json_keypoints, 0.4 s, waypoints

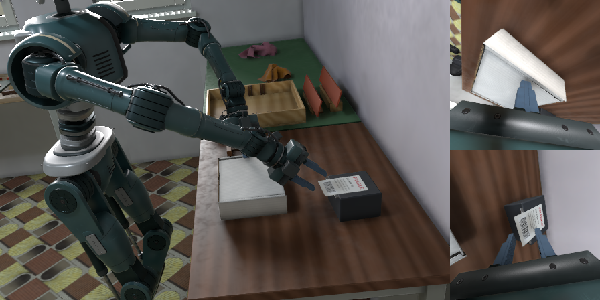R 678 -175 105, 75 12 -65, 64 11 76, 40. L 477 47 74, 15 -49 -86, 85 51 -14, 0. Base. Camera 611 -1213 747, -14 88 -46, 99 10 -12
{"right": {"points": [587.3, -189.3, 182.8, 658.5, -178.1, 82.3, 696.8, -171.6, 128.0]}, "left": {"points": [459.1, 106.1, 177.1, 485.7, 52.4, 72.7, 468.8, 42.2, 75.5]}, "base": [0.0, 0.0, 0.000]}

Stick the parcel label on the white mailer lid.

{"right": {"points": [588.3, -189.7, 181.3, 659.4, -178.6, 80.7, 697.7, -172.0, 126.4]}, "left": {"points": [459.3, 105.7, 170.4, 485.9, 52.5, 65.7, 468.6, 42.1, 68.6]}, "base": [0.2, -0.1, 0.000]}
